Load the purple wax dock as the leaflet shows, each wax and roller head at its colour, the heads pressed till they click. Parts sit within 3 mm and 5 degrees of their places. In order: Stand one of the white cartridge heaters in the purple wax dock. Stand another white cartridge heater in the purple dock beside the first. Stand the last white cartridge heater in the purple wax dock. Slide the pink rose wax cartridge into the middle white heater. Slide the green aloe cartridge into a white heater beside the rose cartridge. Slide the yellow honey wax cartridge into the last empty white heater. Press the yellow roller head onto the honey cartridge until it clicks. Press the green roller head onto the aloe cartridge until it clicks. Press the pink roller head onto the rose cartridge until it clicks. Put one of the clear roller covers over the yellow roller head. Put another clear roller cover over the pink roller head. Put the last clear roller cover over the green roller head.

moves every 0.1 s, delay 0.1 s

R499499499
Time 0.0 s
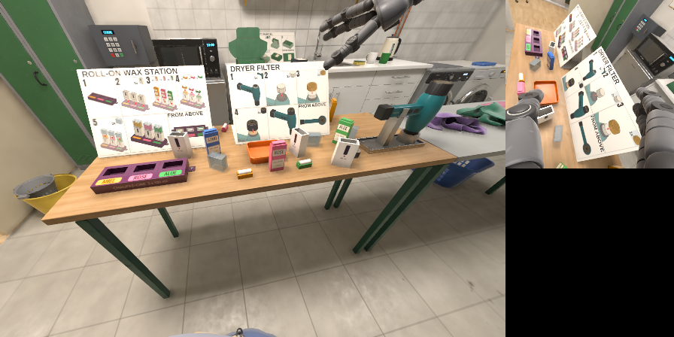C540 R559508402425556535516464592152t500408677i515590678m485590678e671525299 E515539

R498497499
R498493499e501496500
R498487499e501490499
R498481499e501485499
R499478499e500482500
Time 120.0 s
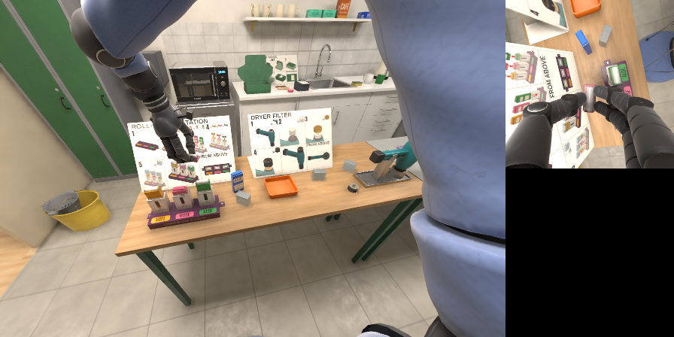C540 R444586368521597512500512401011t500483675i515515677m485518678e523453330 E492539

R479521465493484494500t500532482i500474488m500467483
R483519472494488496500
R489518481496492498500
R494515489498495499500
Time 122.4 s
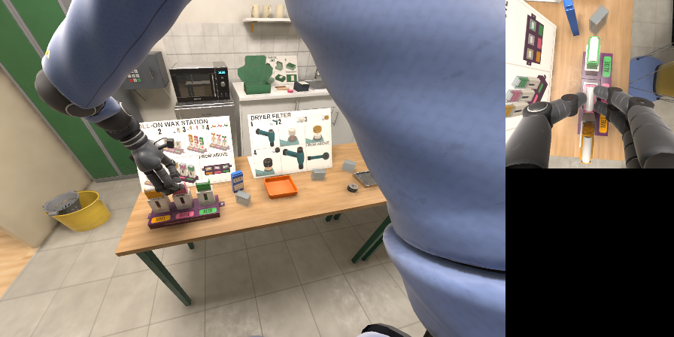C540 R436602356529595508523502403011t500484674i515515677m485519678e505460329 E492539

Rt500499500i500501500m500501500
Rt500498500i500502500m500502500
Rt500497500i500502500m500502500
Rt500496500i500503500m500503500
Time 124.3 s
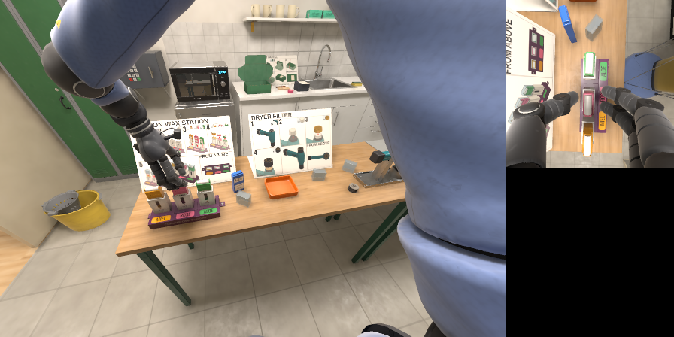C540 R446593356522597505515502401041t500467677i515531678m485531678e523453331 E492539

R544496504498511511500e577501524
R544498504499512512500e581506523
R544500503499512512500e582510519
R544504503500512512500e581515516
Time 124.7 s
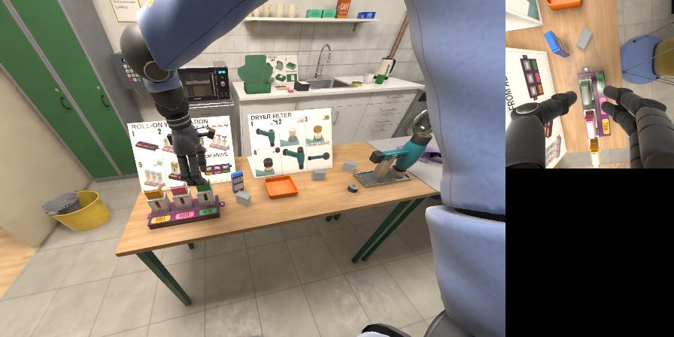C540 R464593358505600501498502400043t500466677i515532678m485532678e557454339 E492539

R543511503500512512500e579520514
R543519503501513513500e579526513
R543524503502513513500e579531510
R543526504503514513500e579535506
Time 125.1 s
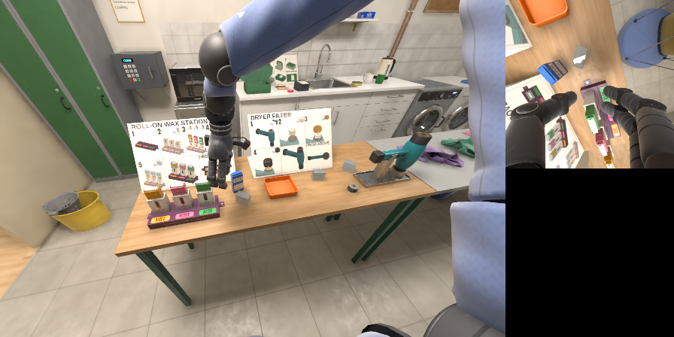C540 R481600360487599504479501402043t500466677i515532678m485532678e589464344 E492539

R541526503503513513500e574536502
R536525502503512512500e566535499
R527522502503509508500
R516518501502506504500
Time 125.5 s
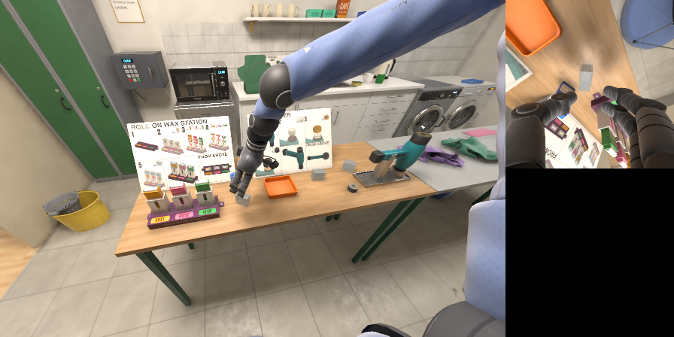C540 R496611362472595511463500407043t500466677i515532678m485532678e614477345 E492539

R506511501501503502500
R501504500
hold
hold
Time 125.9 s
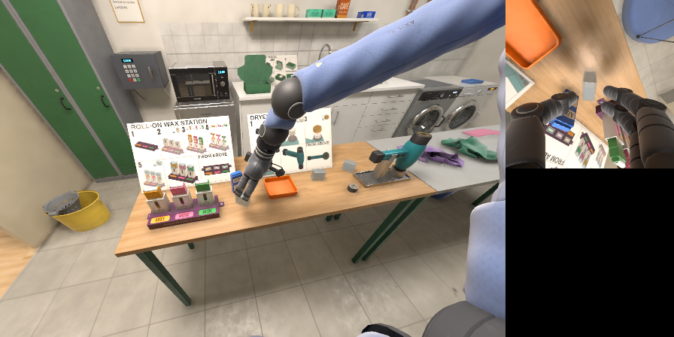C540 R498614362471595512460500408043t500466677i515532678m485532678e618481345 E492539

hold
R497504500
R495510501
R492518502
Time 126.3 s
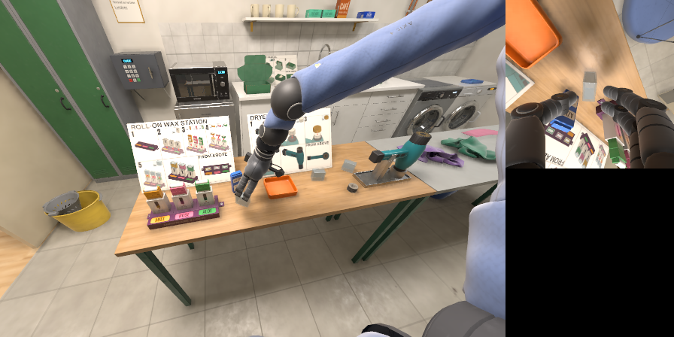C540 R497617363471595512460500408043t500466677i515532678m485532678e617482347 E492539

R490522503501501500500e493523519
R491522502e498532521
R494517502t500503500i500497500m500498500
R496512501t500503499i500498500m500497499
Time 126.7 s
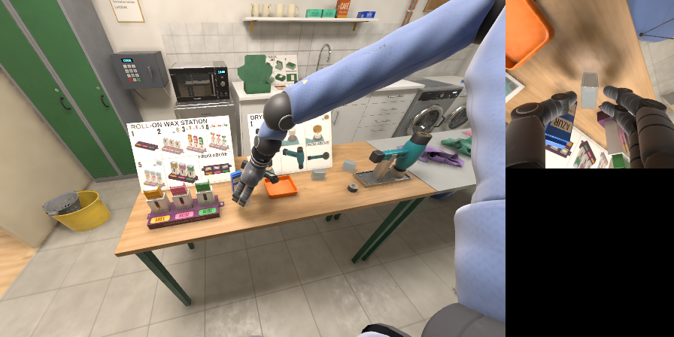C540 R494625364471595513459500409042t500467677i515532678m485531678e614491354 E492539

R496507500t500502500i500498500m500498500
R497503499t500503500i500499500m500497500
Rt500499500i500501500m500501500
Rt500499500i500499500m500501500
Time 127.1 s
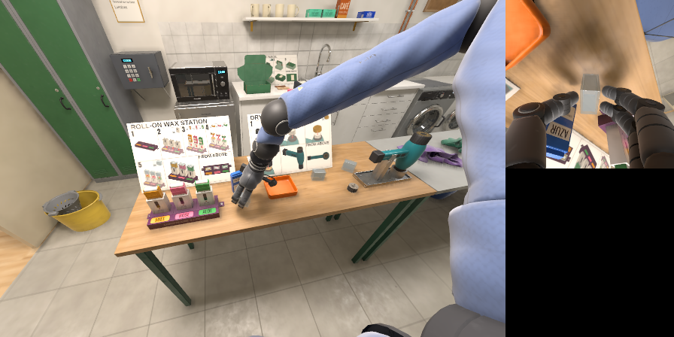C540 R493628365471595513459500409038t500469676i515530678m485529678e612493356 E492539

Rt500504500i500496500m500496500
R499499499t500504500
R499500499t500505500i500496500m500495500
Rt500504500i500496500m500495500
Rt500504500i500496500m500495500
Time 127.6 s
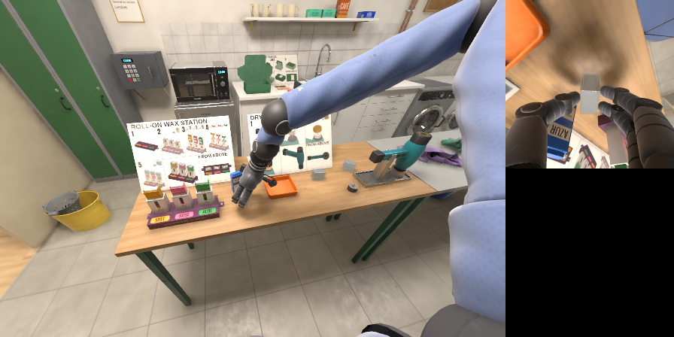C540 R493628365471595513459500409029t500474676i515526678m485525678e612493356 E492539

Rt500499500i500496500m500499500
Rt500502499i500499500m500498499
Rt500506498i500498499m500496498
Rt500510497i500496498m500494498
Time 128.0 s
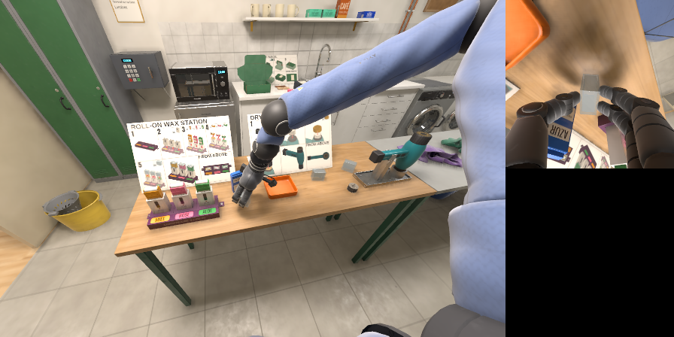C540 R493628365471595513459500409028t500474677i515524678m485523678e612493356 E492539

Ri500495498
Rm500494498
hold
hold
R499491499
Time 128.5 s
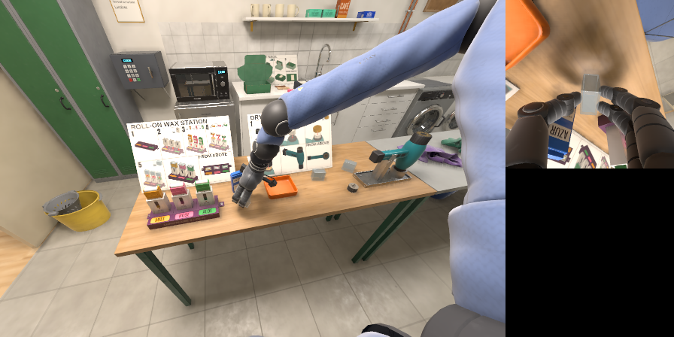C540 R493628365471595513459500409026t500475676i515524678m485523678e612493356 E492539

R498482499
R492468498500497500500e504484489
R485456496500494500500e500476486
R478447496500491500500e496471484
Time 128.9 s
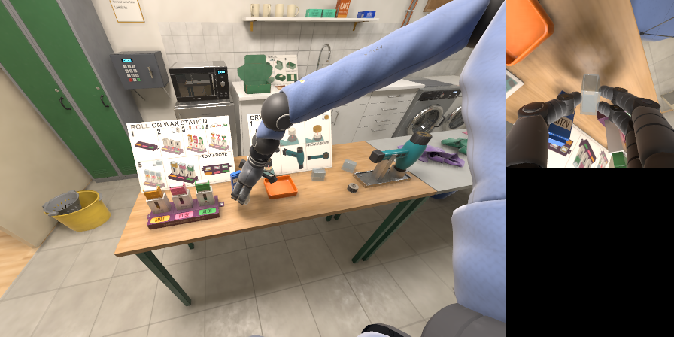C540 R491619364470595512462500408026t500475676i515524678m485523678e613486351 E492539

R474444495500489500500e493472484
R472443495500488499500e491473485
R469443494499488499500e487474487
R461450493499488500500e478477492
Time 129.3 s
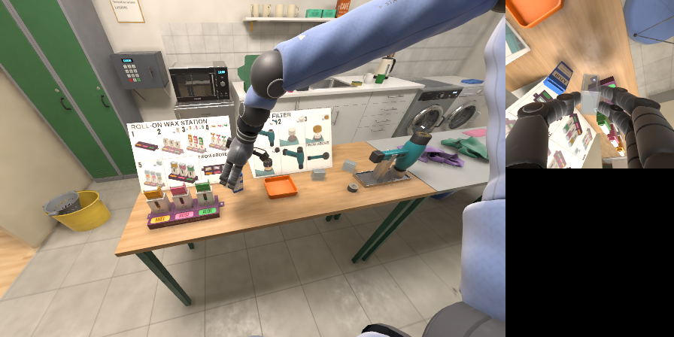C540 R481596362469595508477501403026t500475676i515524678m485523678e608473345 E492539

R452460491500488500500e467480498
R444475490500488500500e456486506
R439486489500488500500e449492511
R437496488500489501500e445498514
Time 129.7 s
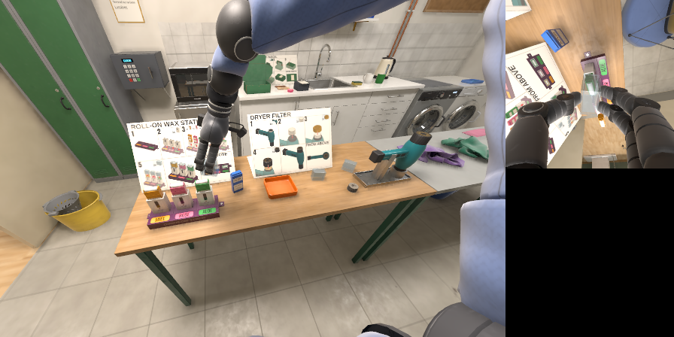C540 R461581359469595502494500400026t500475676i515524678m485523678e589466346 E492539

R437502488500489501500e444502514
R438505488500489501500e444505513
R440507488500488501500e444507511
R447509489500490501500e451509509
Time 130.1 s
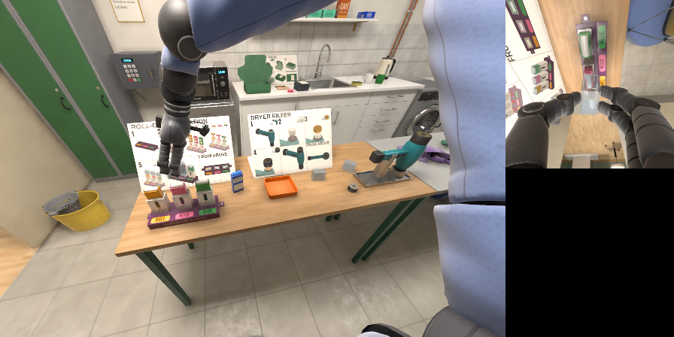C540 R435582354469595496510500401026t500475676i515524678m485523678e564466350 E492539

R456510491500492501500e459510508
R470510494501495501500
R482509496501497501500
R492505497
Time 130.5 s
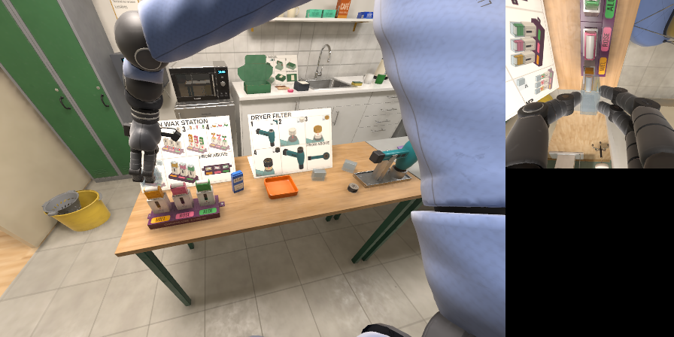C540 R419587351469595493521500402026t500475676i515524678m485523678e550469352 E492539

R497501499
hold
hold
hold
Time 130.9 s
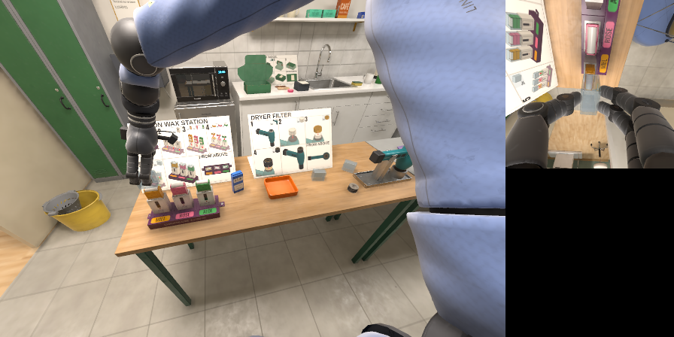C540 R418588351469595493521500402026t500475676i515524678m485523678e550469352 E492539

hold
hold
R499499499
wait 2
R499501500500499500500
R499504501500498500500
R499506500
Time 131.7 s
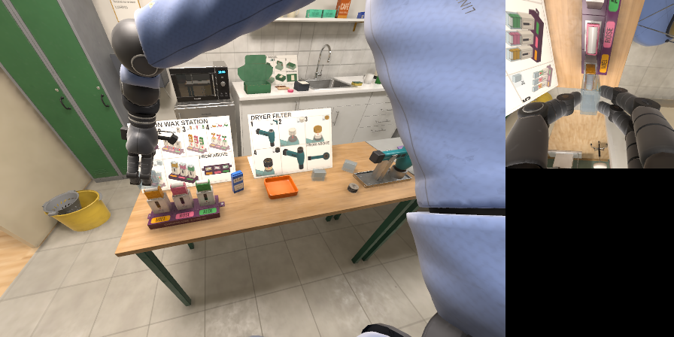C540 R418589351469595493523500403026t500475676i515524678m485523678e549470353 E492539

R499506499
R499506499
R499507499
R499511499
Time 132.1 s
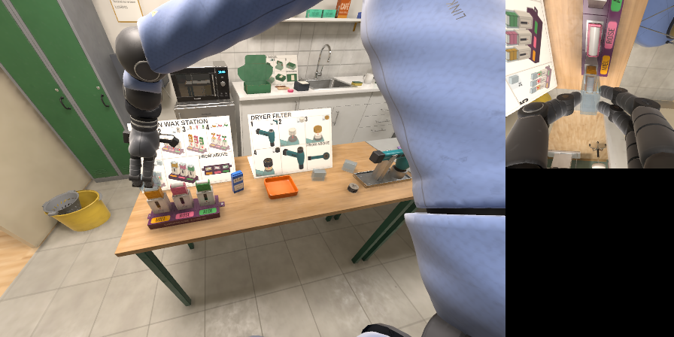C540 R417592351469595493523500403026t500475676i515524678m485523678e549472354 E492539

R499515499
R500518499e495509506
R500518498
R499516498
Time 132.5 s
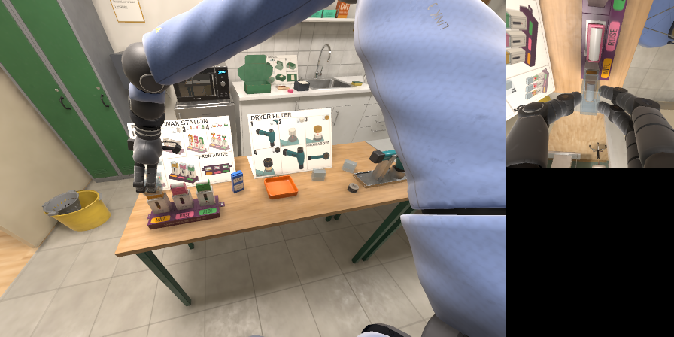C540 R418599351469595493523500403026t500475676i515524678m485523678e547475356 E492539

R499512498
R499506499
hold
hold
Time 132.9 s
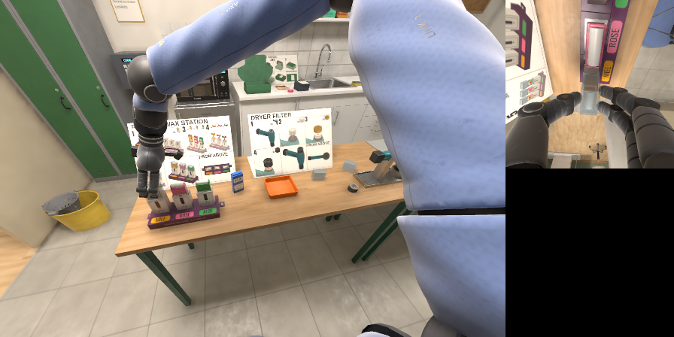C540 R418603351469595493523500403026t500476676i515524678m485523678e546477357 E492539

Rt500506498i500496499m500495499
R499500499t500502500i500499500m500498500
Rt500499500i500501500m500501500
Rt500498500i500502500m500502500
Rt500497500i500503500m500503500
Rt500496500i500504500m500504500
Rt500493500i500506500m500507500
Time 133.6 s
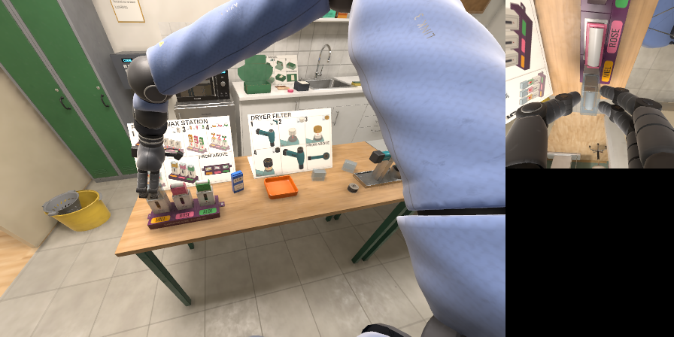C540 R417603351469595493523500403033t500472676i515528678m485527678e546477357 E492539

hold
hold
hold
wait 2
R501491499
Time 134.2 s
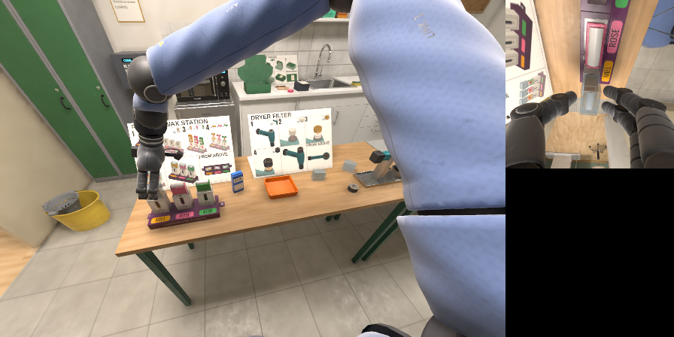C540 R417603351469595493523500403044t500466676i515532678m485532678e546477357 E492539

R505482500
R519476504e525488493
R536474509500501500500e541486492
R551478514500502500500e555490493
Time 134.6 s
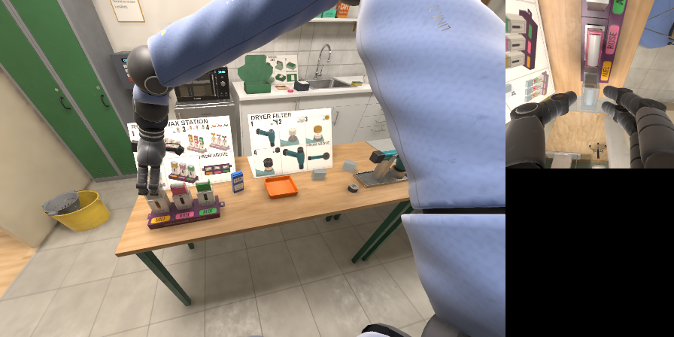C540 R423596353469595493523500403044t500466676i515532678m485532678e557472355 E492539

R559484517500503500500e561495494
R563491518500503500500e563499493
R563494518500503499500e562501491
R562500518499503499500e559505491
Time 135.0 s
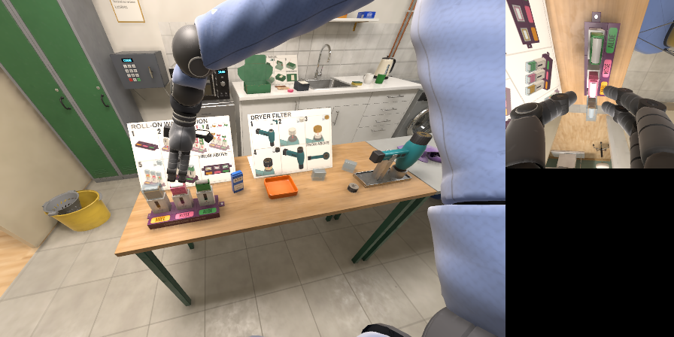C540 R448590360467594495519501402044t500466676i515532678m485532678e583470351 E492539

R562504518499503499500e559508490
R563507518500503499500e558510488
R563508518e557513487
R563509517500502499500e555514485
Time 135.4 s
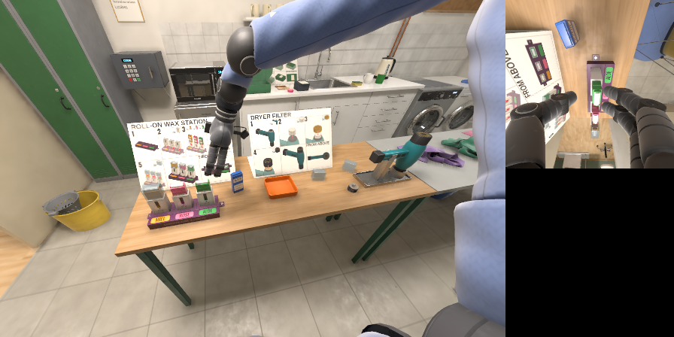C540 R475592368467594495515500401044t500466676i515532678m485532678e608475346 E492539

R563509518500503499500e554514482
R562509517500503499500e551515480
R562509517500503499500e550517479
R562509518500503499500e547518479
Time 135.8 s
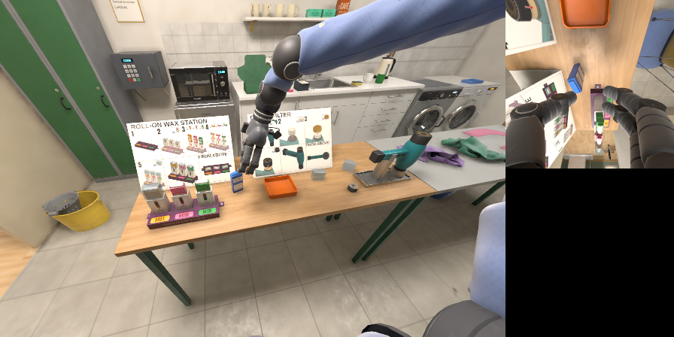C540 R501596376467594496511500401044t500466676i515532678m485532678e630481338 E492539

R562509519501503499500e545518477
R562509518501503499500e543518476
R562509518500503499500e540519476
R561508518500503499500e538524478
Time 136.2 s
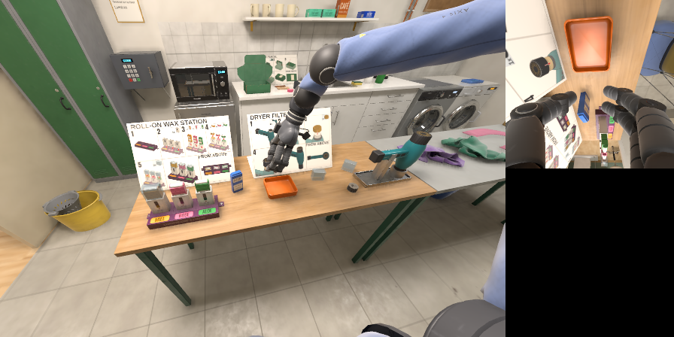C540 R528601384466594498507500400044t500466676i515532678m485532678e649489327 E492539

R560509518500503499500e542542483
R560509518500503499500e545558486
R562510518500503499500e541563486
R563510518501503499500e533548482
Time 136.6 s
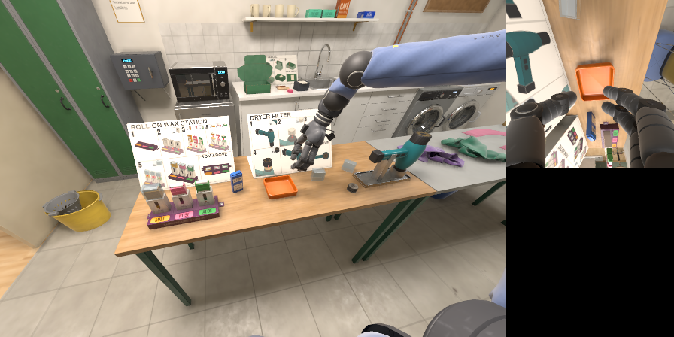C540 R553605392465594499503500400044t500466676i515532678m485532678e667510320 E492539

R562510518501503499500e525531480
R554510517501503499500e517518483
R546511515500503499500
R532511511
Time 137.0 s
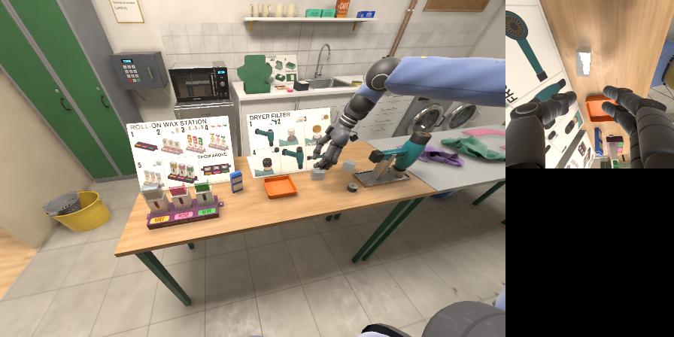C540 R578611400465594500499500400044t500466676i515532678m485532678e675520312 E492539

R519510507
R507506503
R502501501
hold
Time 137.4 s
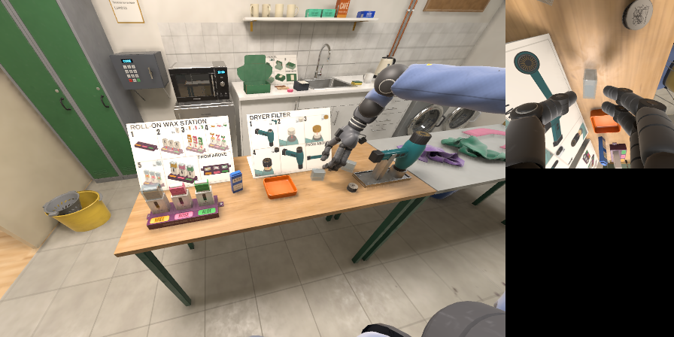C540 R585615402465594500498500400044t500466676i515532678m485532678e676522311 E492539

R499498499
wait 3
R498498499
hold
hold
